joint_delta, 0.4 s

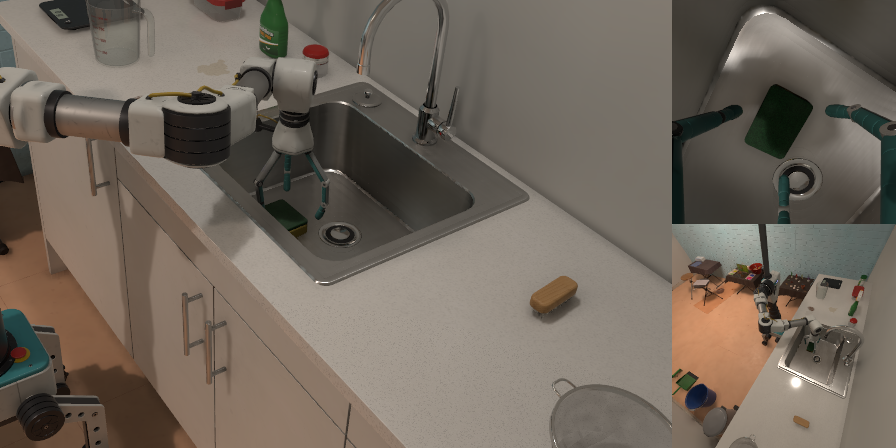R joints 108 54 -111 103 93 -77 46, 619 -317 793, 0 0 -100, 100 2 0, 118, tips 0 -65 199, 57 33 200, -56 33 200. Torso joints 246. Base. Camera -216 -1502 1852, 50 62 -60, 81 -58 8

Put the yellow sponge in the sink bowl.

R598500537494581394488508t500494500i505503500m495502500 B500500500
